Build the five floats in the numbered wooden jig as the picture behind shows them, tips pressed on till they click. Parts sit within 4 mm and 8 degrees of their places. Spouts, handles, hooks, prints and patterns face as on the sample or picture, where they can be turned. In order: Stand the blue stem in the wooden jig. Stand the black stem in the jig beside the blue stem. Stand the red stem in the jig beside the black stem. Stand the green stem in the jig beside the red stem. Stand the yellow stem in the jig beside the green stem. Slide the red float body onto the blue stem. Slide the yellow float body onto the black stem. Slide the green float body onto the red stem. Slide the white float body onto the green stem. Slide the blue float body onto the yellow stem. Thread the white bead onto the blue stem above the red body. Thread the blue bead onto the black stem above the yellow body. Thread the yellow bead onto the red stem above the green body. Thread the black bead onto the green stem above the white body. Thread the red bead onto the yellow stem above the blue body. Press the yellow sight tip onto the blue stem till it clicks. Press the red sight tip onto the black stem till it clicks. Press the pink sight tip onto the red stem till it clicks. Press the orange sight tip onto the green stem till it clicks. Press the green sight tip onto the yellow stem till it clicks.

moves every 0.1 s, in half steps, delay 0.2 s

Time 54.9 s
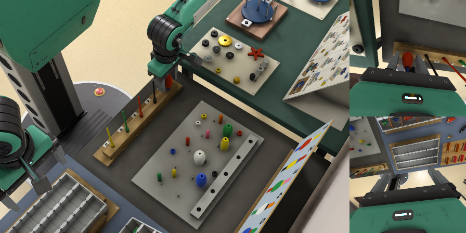C558 R432686328499600500439500421110e345657309 L491747432500600500439500421045e547681506

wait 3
L499482502
L499460502e502470501
L498434501
L498416501
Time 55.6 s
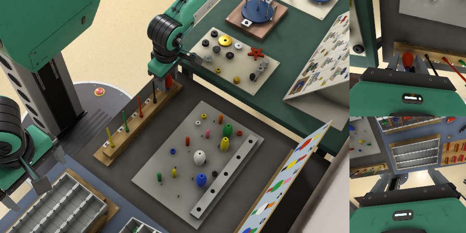C558 R432686328499600500439500421110e345657309 L492746432500600500439500421045e547680506

L499416502
L502424499
L512452489500502500500
L525476472500506500494
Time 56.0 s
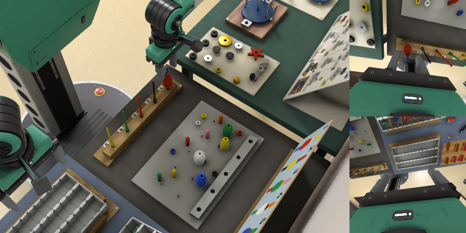C558 R432686328499600500439500421110e345656309 L491730432500600500439500421045e547671506

L544498450500510500500
L557514433500512500500e500506465
L563526425500516500500e500508458
L566530421499518498500
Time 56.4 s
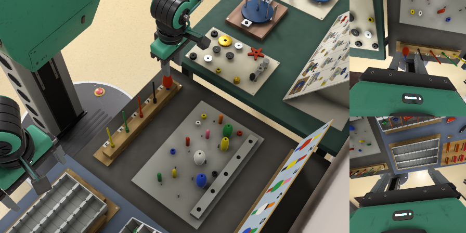C558 R432686328499600500439500421110e345656309 L497723425500600500436500423039e547668504

L566532421498520499500
L566534421498520499500
L566536421498520499500
L566534423499518498500
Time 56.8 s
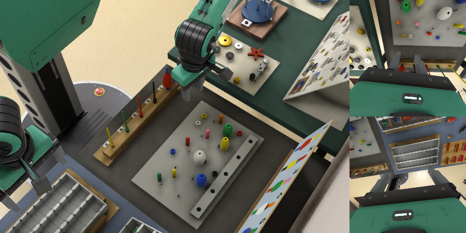C558 R432686328499600500439500421110e345657309 L511730408499600500427500432039e546670494

L563532427499516498500e489514443
L554528434498514499500e487510442
L541520451
L527512470499504498500
